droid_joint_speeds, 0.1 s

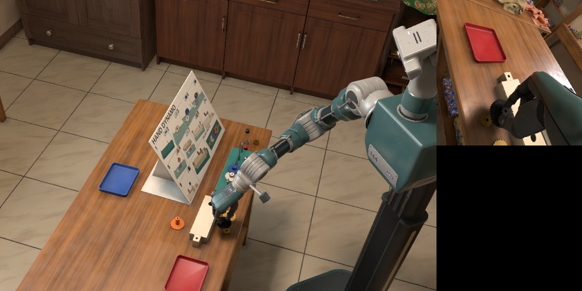R joints 0 36 -18 112 18 -63 26, 474 -208 74, 1 -1 -100, 100 6 1, 5, tips 15 31 124, 16 57 125, 7 44 66, -10 41 59, -22 41 53. Torso joints 805. Base. Camera 983 747 1481, -31 -64 -70, -92 39 6

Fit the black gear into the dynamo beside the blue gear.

[-0.63, 0.60, 0.56, 0.36, 0.49, 0.25, -0.01, 1.00, -0.001, 0.009, 0.000, 0.000, 0.000, 0.000, 0.000, 0.000, 0.000, 0.000, 0.000, 0.000, 0.000, 0.000, 0.000, 0.000, 0.000, 0.000, 0.00]
